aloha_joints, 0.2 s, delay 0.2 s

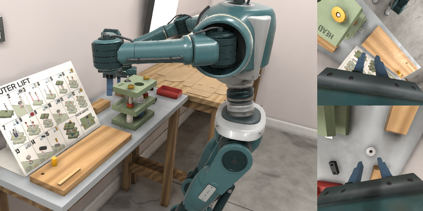R joints 72 40 -99 72 -97 67 -71, 526 -276 38, 0 -1 -100, 96 26 0, 42. L joints 84 25 -94 96 -97 84 -89, 454 66 178, 1 0 -100, -34 94 -1, 27. Torso joints 455. Base. Camera -30 1163 687, 23 -88 -43, -96 -28 7
[1.470, 0.438, -1.632, 1.679, -1.687, 1.472, -1.546, 0.25, 1.265, 0.698, -1.729, 1.251, -1.701, 1.166, -1.238, 0.38, 0.455, 0.000, 0.000, 0.000]

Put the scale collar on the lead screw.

[1.414, 0.655, -1.664, 1.655, -1.723, 1.390, -1.845, 0.25, 1.237, 0.636, -1.736, 1.200, -1.711, 1.140, -1.296, 0.38, 0.455, 0.000, 0.000, 0.000]
